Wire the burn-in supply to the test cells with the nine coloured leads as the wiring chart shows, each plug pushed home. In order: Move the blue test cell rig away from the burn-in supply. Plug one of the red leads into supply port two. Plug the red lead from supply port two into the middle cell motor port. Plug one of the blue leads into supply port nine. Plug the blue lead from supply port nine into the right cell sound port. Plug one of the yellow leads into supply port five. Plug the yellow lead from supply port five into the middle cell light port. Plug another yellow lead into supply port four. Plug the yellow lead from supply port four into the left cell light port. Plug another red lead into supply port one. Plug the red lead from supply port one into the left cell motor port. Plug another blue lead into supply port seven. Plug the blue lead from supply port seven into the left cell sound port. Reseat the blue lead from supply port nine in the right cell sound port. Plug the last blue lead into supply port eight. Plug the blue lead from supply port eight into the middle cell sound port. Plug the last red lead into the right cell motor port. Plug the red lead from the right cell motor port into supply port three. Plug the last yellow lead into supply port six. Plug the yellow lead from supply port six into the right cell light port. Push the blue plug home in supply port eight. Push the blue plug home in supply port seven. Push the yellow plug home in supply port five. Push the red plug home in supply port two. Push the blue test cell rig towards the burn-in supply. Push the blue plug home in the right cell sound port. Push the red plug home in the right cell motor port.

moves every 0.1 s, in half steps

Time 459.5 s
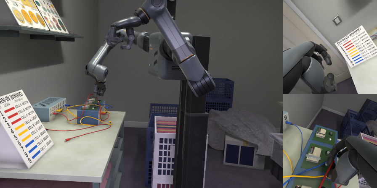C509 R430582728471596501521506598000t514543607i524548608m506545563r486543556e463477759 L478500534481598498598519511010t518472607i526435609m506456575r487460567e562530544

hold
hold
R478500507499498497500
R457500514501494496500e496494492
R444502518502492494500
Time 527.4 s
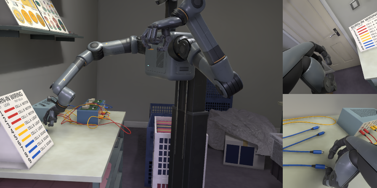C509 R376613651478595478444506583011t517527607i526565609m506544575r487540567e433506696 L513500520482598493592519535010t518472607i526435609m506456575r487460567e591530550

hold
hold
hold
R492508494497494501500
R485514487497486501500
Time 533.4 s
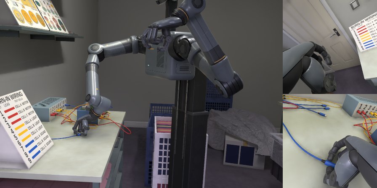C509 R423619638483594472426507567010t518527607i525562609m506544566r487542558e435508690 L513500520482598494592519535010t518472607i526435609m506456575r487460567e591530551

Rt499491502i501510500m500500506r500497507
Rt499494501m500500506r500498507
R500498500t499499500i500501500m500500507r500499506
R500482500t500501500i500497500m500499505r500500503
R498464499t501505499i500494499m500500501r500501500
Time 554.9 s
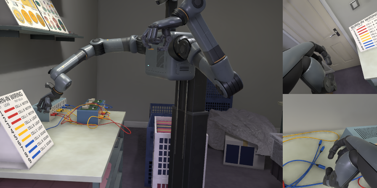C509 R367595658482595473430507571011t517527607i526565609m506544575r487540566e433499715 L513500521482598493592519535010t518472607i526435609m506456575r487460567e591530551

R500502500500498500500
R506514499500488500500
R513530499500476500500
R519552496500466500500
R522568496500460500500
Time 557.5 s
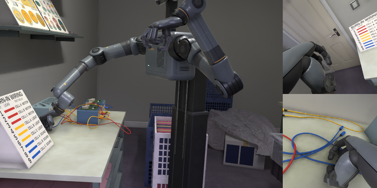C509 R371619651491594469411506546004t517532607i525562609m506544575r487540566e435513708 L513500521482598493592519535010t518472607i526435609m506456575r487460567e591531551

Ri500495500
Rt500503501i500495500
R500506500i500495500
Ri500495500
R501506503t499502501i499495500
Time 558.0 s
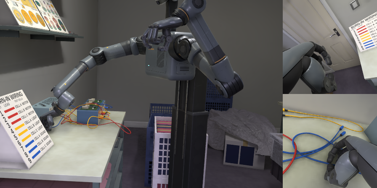C509 R371619651491594468411507546000t518537607i525553609m506544575r487540566e435513708 L513500521482598494592519535010t518472607i526435609m506456575r487460567e591531551

Rt499503500i499495499
Rt499503501i499495499
Rt499499500i500499499
Rt500502499i500496498m500500499
R499508502t500505498i500494496m500500497r500500497
Rt500507497i499493495
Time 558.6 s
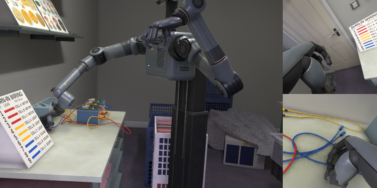C509 R371619651491594468411507546000t518536607i524551609m506544573r487540565e435513708 L513500520482598494592519535010t518472607i526435609m506456575r487460567e591531551

Rm500500497r500500497
Rm500500497r500500497
Rm500500497r500500497
Rm500500497
Rm500500497r500500497
Rm500500497
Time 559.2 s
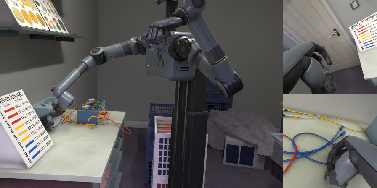C509 R371619651491594468411507546000t518537607i524551609m506544568r487540560e435513708 L513500520482598494592519535010t518472607i526435609m506456575r487460567e591530551

R499502502m500500497r500501497
R499494502m500500497
R499486502m500500497
R500480500t500506498i499494496m500501498r500501499
R500482500t500504499i500496498
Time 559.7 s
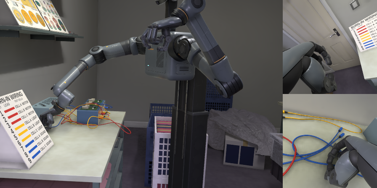C509 R371617651491594469411507546000t518537607i524551609m506544564r487542557e435512709 L513500521482598494592519535010t518472607i526435609m506456575r487460567e591530551

Rt500503499m500500501r500501500
R501498498m500500502r500500501
Rr500500502 L500500500
Rm500500502
hold
hold
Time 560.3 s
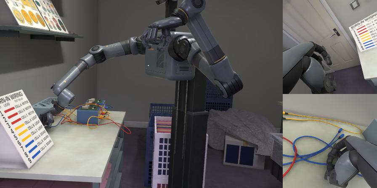C509 R371616651491595469411507546000t518537607i524551609m506544566r487542559e434511710 L513500521482598493592519535010t518472607i526435609m506456575r487460567e591530551

R504472508500506500500
R509442516500510500500
R511420522500512500500
R515412525500514500500t500504498i500495497m500500499
R515410527498514499500t500505498m500500498r500500499
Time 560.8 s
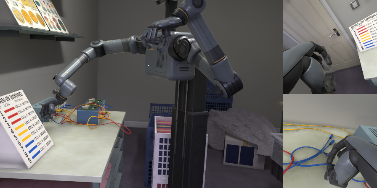C509 R373600655488594469416506553000t518537607i524551609m506544566r487542559e434500718 L513500521482598494592519535010t518472607i526435609m506456575r487460567e591531551

R517412531498514499500i499494496r500500498 L500500500
R518414537500516500500t500506498m500500498
R521416541500516500500t500507497i499493495
R522418546498514499500r500501499
R524420550498514499500
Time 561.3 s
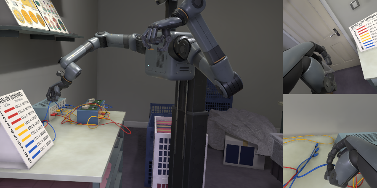C509 R378577665483594470424507564000t518537607i524551609m506544564r486542557e439486732 L513500520482598494592519535010t518472607i526435609m506456575r487460567e591531551

R525420551498514499500
R525422551498514499500e538454550
R524424553500514500500
R525426556499516502500 L500500500
R527428560497516501500
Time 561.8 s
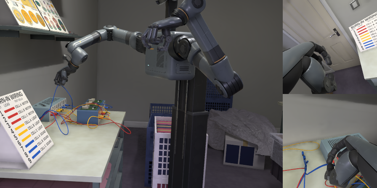C509 R385556680478593472433507574000t518537607i524551609m506544564r486543556e450475747 L513500520482598494592519535010t518472607i526435609m506456575r487460567e591530551

R529432561498516499500
R528432565498518499500
R530436569500520500500
R530440569500520500500
R531444572498520499500
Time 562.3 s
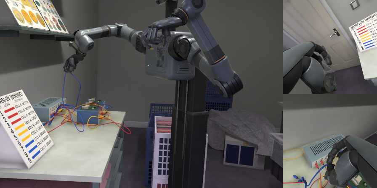C509 R393539698473593475447508584000t518537607i524551609m506544564r486543556e466470759 L513500521482598494592519535010t518472607i526435609m506456575r487460567e591530551

R531444575498520499500
R531446572500518500500
R526454561500516500500
R519464547500514500500
R512482525
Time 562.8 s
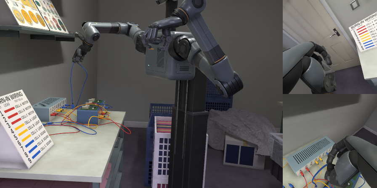C509 R400526715469593478461508592000t518537607i524551609m506544564r486543556e483468767 L513500521482598494592519535010t518472607i526435609m506456575r487460567e591530551

R503494507t500504498i499495496m500501499
Rt500503499i500496498m500501500
Rm500500501r500499501
Rm500499502r500499502
Rm500499502
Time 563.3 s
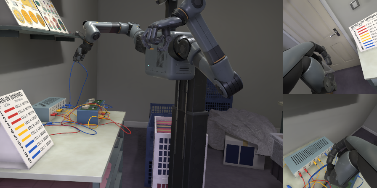C509 R400525716469593479461508592000t518537607i524551610m506545564r487542557e484468767 L513500521482598494592519535010t518472607i526435609m506456575r487460567e591530551

Rm500500502
Rr500500501
Rm500500501
hold
hold
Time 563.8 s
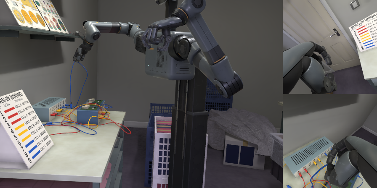C509 R400525716469593479461508592000t518537607i524551610m506544566r487542559e484468767 L513500520482598494592519535010t518472607i526435609m506456575r487460567e591530551

hold
hold
hold
hold
hold
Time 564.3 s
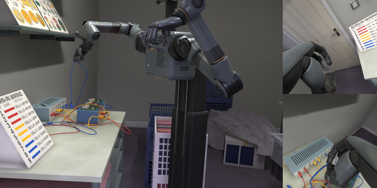C509 R400525716469593479461508592000t518537607i524551610m506544566r487542559e484468767 L513500521482598494592519535010t518472607i526435609m506456575r487460567e591530551

hold
hold
hold
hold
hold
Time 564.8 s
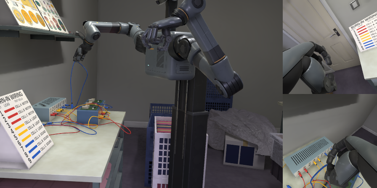C509 R400525716469593479461508592000t518537607i524551610m506544566r487542559e484468767 L513500521482598494592519535010t518472607i526435609m506456575r487460567e591530551

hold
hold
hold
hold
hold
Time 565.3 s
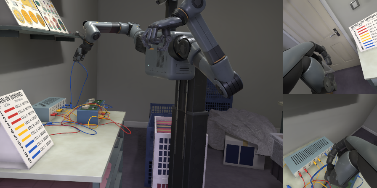C509 R400525716469593479461508592000t518537607i524551610m506544566r487542559e484468767 L513500521482598494592519535010t518472607i526435609m506456575r487460567e591530551

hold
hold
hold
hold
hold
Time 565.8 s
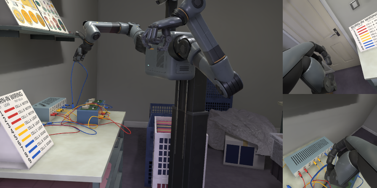C509 R400525716469593479461508592000t518537607i524551610m506544567r487542559e484468767 L513500521482598494592519535010t518472607i526435609m506456575r487460567e591530551

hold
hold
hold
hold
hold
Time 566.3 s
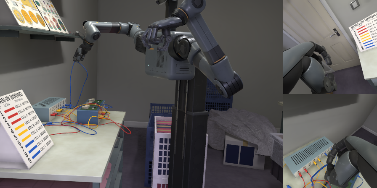C509 R400525716469593479461508592000t518537607i524551610m506544566r487542559e484468767 L513500521482598494592519535010t518472607i526435609m506456575r487460567e591530551

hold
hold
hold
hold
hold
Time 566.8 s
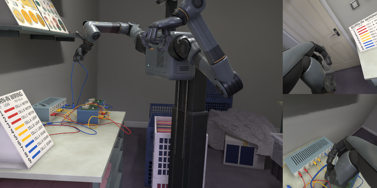C509 R400525716469593479461508592000t518537607i524551610m506544566r487542559e484468767 L513500521482598494592519535010t518472607i526435609m506456575r487460567e591530551

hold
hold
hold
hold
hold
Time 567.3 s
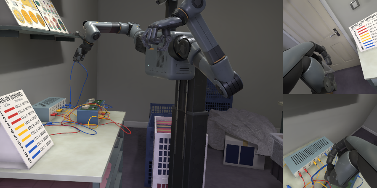C509 R400525716469593479461508592000t518537607i524551610m506544567r487542559e484468767 L513500521482598494592519535010t518472607i526435609m506456575r487460567e591530551

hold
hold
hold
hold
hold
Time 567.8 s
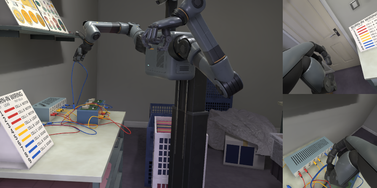C509 R400525716469593479461508592000t518537607i524551610m506544567r487542559e484468767 L513500521482598494592519535010t518472607i526435609m506456575r487460567e591530551

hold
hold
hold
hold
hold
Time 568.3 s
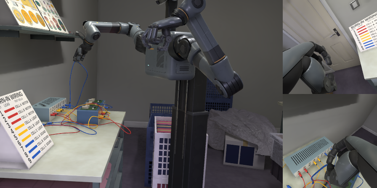C509 R400525716469593479461508592000t518537607i524551610m506544567r487542559e484468767 L513500521482598494592519535010t518472607i526435609m506456575r487460567e591530551

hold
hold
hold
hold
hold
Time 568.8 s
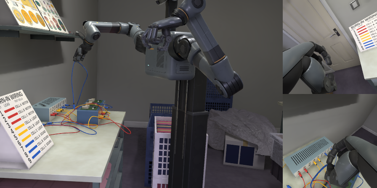C509 R400525716469593479461508592000t518537607i524551610m506544567r487542559e484468767 L513500521482598494592519535010t518472607i526435609m506456575r487460567e591530551

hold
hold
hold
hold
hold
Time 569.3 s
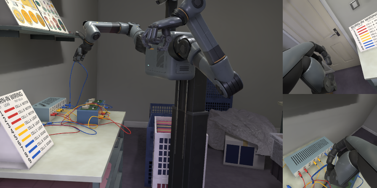C509 R400525716469593479461508592000t518537607i524551610m506544567r487542559e484468767 L513500521482598494592519535010t518472607i526435609m506456575r487460567e591530551

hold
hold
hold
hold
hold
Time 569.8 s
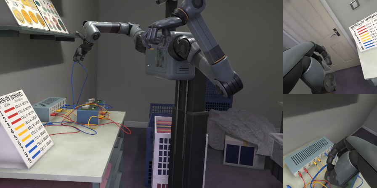C509 R400525716469593479461508592000t518537607i524551610m506544567r487542559e484468767 L513500521482598494592519535010t518472607i526435609m506456575r487460567e591530551

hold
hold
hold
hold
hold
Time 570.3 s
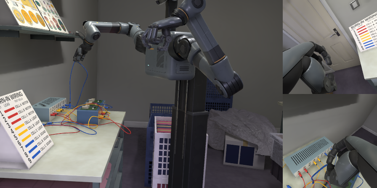C509 R400525716469593479461508592000t518537607i524551610m506544566r487542559e484468767 L513500521482598494592519535010t518472607i526435609m506456575r487460567e591530551

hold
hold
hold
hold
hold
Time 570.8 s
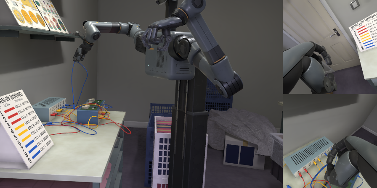C509 R400525716469593479461508592000t518537607i524551610m506544566r487542559e484468767 L513500521482598494592519535010t518472607i526435609m506456575r487460567e591530551

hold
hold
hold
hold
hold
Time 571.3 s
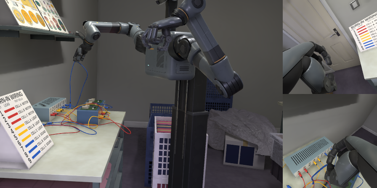C509 R400525716469593479461508592000t518537607i524551610m506544566r487542559e484468767 L513500521482598494592519535010t518472607i526435609m506456575r487460567e591530551

R491500477500496500500
R483500454500492500500
R479502442500490500500
R478506437500488500500
R479514439500490500500
